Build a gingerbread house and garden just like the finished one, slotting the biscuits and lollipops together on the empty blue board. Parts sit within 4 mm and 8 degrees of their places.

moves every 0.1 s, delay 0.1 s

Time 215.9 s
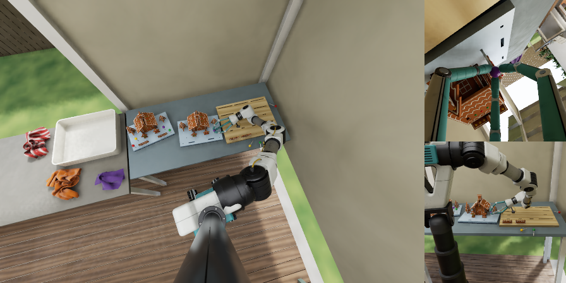C569 R509783384416543467479418447015t500486699i512507699m488507699e591701335

hold
hold
R500499498
hold
hold
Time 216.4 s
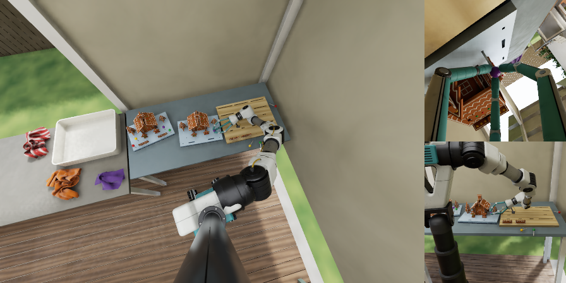C569 R508784384416543466479417448015t500486699i512507699m488507699e589702336

Rt500504499i494496498m506496498
Rt500499500i500499500m501500500
R501498499i501500500m499500500
Rt500498500i501501500m499500500
R500498499t500498500i502501500m498500500
R500498498t500497500i502501500m498501500
R504496500t500495500i505503500m495503500
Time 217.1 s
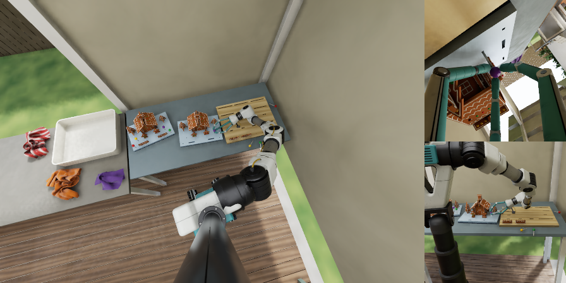C569 R509784384416543466479418448020t500484699i514508700m486508699e589702335

R511492503
R518486506m498501500
R524482507500500499500
R534478504499499495500
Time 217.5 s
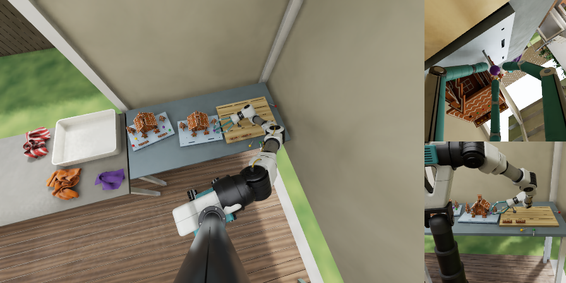C569 R512783385416543466479418448030t500479699i519511700m481511699e590701335

R545477501499498490500
R555482494498498484500e527466500
R561490489497497479500
R563496485497497475500
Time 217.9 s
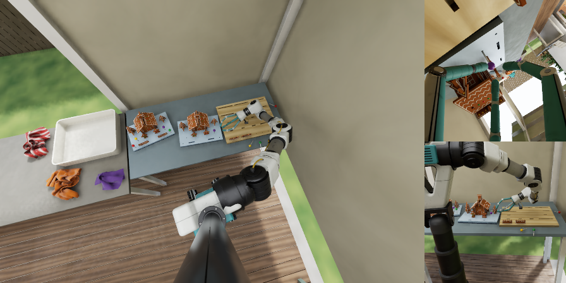C569 R526776386421550465472419448030t500479699i519511700m481511699e598692335

R564499483497497473500
R564500483498498473500
R564500482498498473500
R564501483499499473500
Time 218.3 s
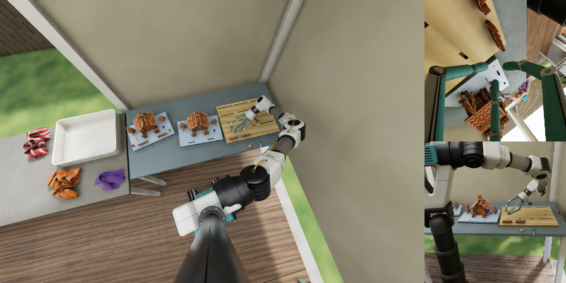C569 R552778380443572461448431450030t500479699i519511700m481511699e609678332

R563501483500499473500
R563501483500500473500
R563501482501500473500
R563503482501500473500
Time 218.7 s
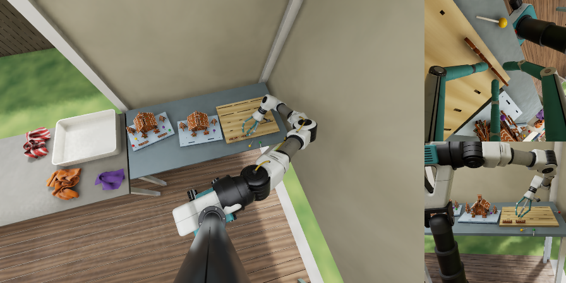C569 R575780375468586460429450450030t500479699i519511700m481511699e615670327

R560506482502500474500
R550516482502500478500
R537525482502500483500
R521528486501500490500
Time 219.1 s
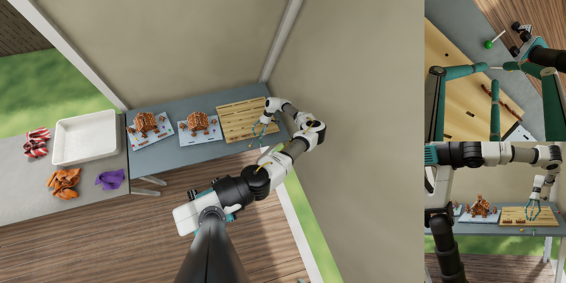C569 R594783370491592462419471450030t500479699i519511700m481511699e618667324

R509523490
R502514494
hold
hold
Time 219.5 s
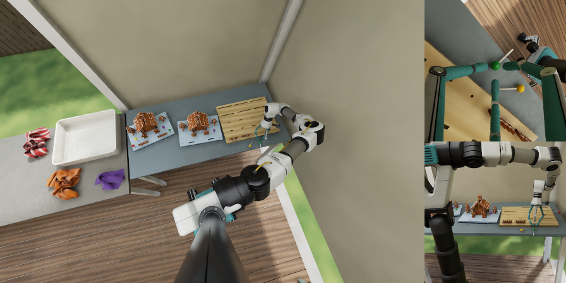C569 R600792366499593462417478449030t500479699i519511700m481511699e618669324

hold
R499502496501498499500
R498506494501497499500
R498510492
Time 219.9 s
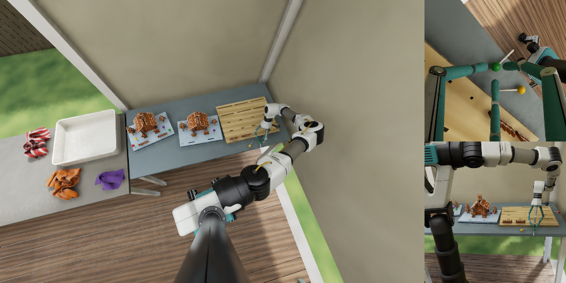C569 R600792366499593462417478449030t500479699i519511700m481511699e618669324

R498512492500498500500
R499512493
R499509495
R499505497
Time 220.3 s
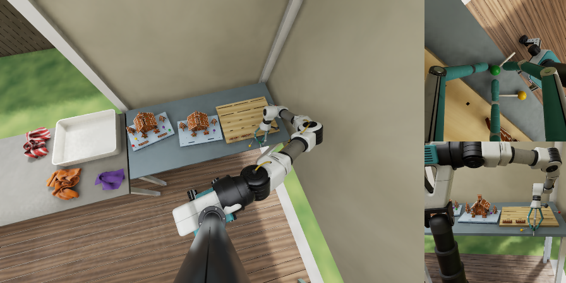C569 R600797364500593463418479447030t500479699i519511700m481511699e617671325

hold
R500499498
hold
Rt500499501
hold
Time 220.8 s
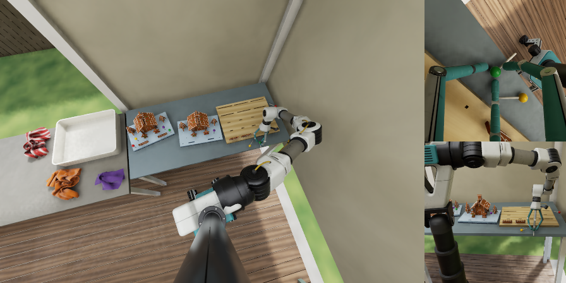C569 R600798364500593463418479447030t500479699i519511700m481511699e617671325

hold
R499500498t500502500i497498499m502499500
R499501498t500505500i495497500m504498500
Rt500505500
Rt500505500i496497500m504498500
Rt500505500i495497500m504498500
